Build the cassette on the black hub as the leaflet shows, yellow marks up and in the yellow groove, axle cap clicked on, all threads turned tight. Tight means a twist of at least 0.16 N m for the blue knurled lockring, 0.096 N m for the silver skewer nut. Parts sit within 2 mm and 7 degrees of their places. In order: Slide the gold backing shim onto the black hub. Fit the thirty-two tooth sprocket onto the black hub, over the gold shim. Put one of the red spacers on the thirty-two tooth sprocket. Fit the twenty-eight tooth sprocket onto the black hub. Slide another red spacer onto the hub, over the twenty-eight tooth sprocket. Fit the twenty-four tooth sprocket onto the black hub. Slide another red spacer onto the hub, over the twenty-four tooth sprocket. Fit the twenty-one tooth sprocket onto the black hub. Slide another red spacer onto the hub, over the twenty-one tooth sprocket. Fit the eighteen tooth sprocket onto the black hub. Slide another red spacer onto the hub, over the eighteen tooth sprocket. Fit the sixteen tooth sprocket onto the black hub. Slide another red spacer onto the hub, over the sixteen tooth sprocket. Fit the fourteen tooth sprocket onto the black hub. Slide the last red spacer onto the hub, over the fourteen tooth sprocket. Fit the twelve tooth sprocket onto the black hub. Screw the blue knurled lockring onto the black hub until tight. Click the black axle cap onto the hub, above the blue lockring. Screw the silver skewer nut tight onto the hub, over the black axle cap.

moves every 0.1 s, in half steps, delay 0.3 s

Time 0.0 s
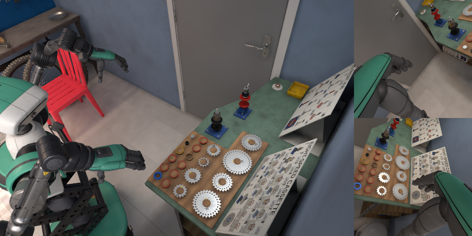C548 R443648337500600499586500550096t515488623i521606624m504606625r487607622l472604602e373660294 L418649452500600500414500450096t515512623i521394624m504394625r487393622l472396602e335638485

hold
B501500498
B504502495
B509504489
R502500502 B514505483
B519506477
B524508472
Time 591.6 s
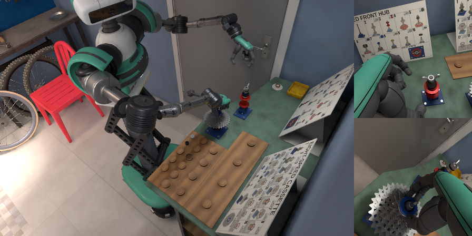C548 R527714447501600501550498587030t508526623i524571626m506571624r490541558l479540553e460631374 L562683494480591462412500547040t515491617i515415618m506457575r491460566l479461560e488665576

R495506503502546502500t509507500m500498500r500501499l500501499
R498504502500548500500t509502500i499498499m500501500r500501500l500501500
R498506502500552500500r500500502l501500502
R499506504500572500500
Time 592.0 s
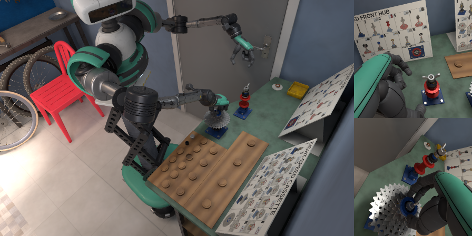C548 R527714447501600501578498563029t507526623i524571625m506571624r490542557l478541552e460623376 L562684494480591462412500547040t515491617i515415618m506457575r491460566l479461560e488665576

R502504502500596500500e521548522
R504502501498612498500t501506500i499497500m500496500r500500501l500499501
R506502499498616498500t500508499m500495500e550540565
R504504499498614498500t500510499i499496500l500500499
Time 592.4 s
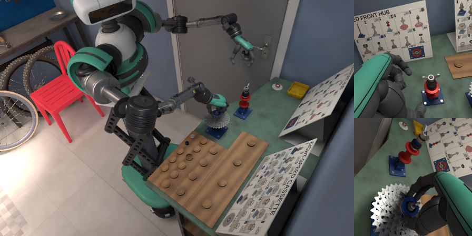C548 R527714447501600501597499524034t513524623i524571625m506574625r490542559l479541553e459632374 L562683494481591462412501547040t515491617i515415618m506457575r491460566l479461560e488665576

R504504499498614500500t503513498i500496500m500495499r500500499e551536586
R504504501498614500500t506514497i500495499r500501498
R504504499498614502500t508516497i499494499m499495499l500501499e536540589
R504504499500616502500
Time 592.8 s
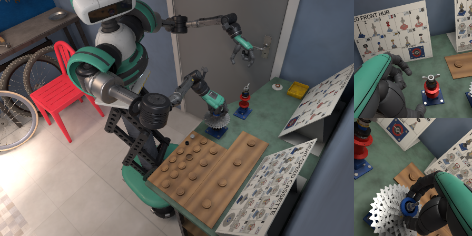C548 R527714447502600500585498447032t508523624i524570625m507571625r490542559l478541553e468640385 L562683494481591462412501547040t515491617i515415618m506457575r491460566l479461560e488665576

R505504497500614500500e520536585
R503504496500604500500t512514498m500495499r500500498l500500499e516516572
R501504496500588502500e514500559
R503504496500554502500t514514498m500494498
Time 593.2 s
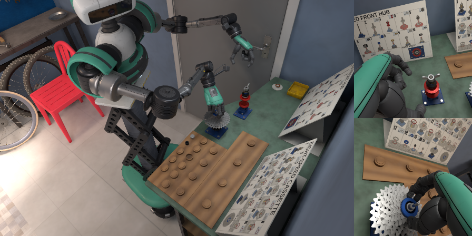C548 R527714447501600499521499402030t505524623i524569625m506571625r490543557l478542552e475648402 L562683494481591462412501547040t515491617i515415618m506457575r491460566l479461560e488665576

R503504496500524500500
hold
hold
R503504496498498500500t511511498i499496499m499496499
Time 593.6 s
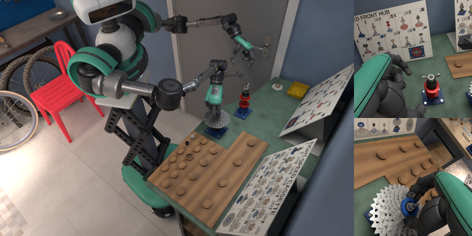C548 R527714447499600498471498404030t505525623i524569625m506571625r490543556l478542551e478650414 L562683495480591462412500547040t515491617i515415618m506457575r491460566l479461560e488665576

R503504496498494500500t504504500i500499500m500498500
R503504496500482500500t499500500i500501500m500501500
R503504496500464500500t500499500i500501500m500502500
R502504498500436500500t500499500i500502500m500503500e496476461
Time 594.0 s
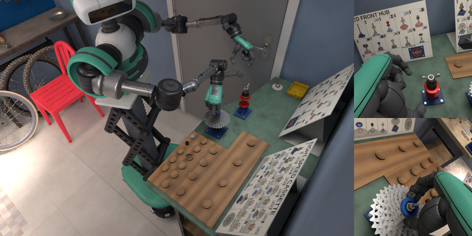C548 R527714447500600498472498404031t506524623i524569625m506571625r490543556l478542551e478650414 L562683494481591462412501547040t515491617i515415618m506457575r491460566l479461560e488665576

R502504500500412502500t500498500i500503500m500503500
R500504500500400502500t501496500i500506500m500505500r500500501l500500501
R498502500500398500500t506496500m501507501r500500503l501498503e481462430
R498502500500398500500t509496501m501507501r500499504l500499503
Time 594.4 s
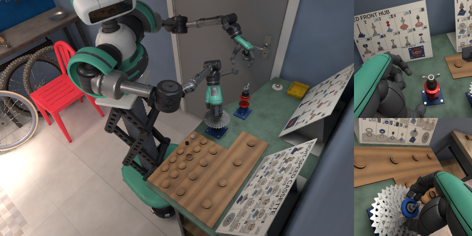C548 R528714447501600498504498400035t505521623i524571625m506572624r490543556l478542551e477648410 L562683494480591462412500547040t515491617i515415618m506457575r491460566l479461560e488665576

R498500500500398500500t510498501i499500500r500498506l501498505
R496500499500398500500t508499500m500498500r500499504e464464427
R496500499500398500500t505500500r500501503l501500502
R496498499500398500500r500500502l500500502e455464432
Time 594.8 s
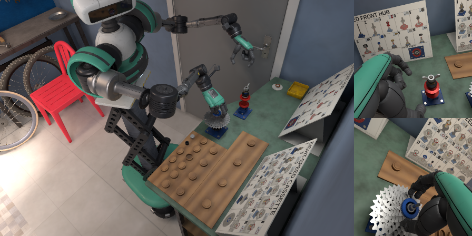C548 R528715447501600499562498422045t511517624i524576625m507578625r490542559l478540553e474640396 L562683494480591462412500547040t515491617i515415618m506457575r491460566l479461560e488665576

R496498499500398500500t500501500r500500502
R496498497500396500500t497503500i500498500m500499500r500499503l500499502e461466455
R496498497502400500500t497508500i500496500m500497500r500499500l501500500
R498498498502422500500t497508499m500496499r500500497l501501498
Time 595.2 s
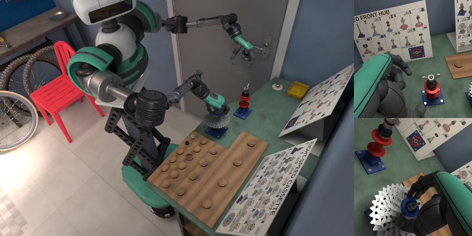C548 R527715447502600499600498491045t519516624i523575625m507576625r490541564l478539558e466633382 L562683494480591462412500547040t515491617i515415618m506457575r491460566l479461560e488665576

R500500500502446500500t498499500i500502500m500499500r500500501l500500501
R498500500500458500500t498495500e511454520
R498500498500462500500t498494501i500504500r500500502l500500502e512452524
R501500496500464500500i500501500r500500501e508480513
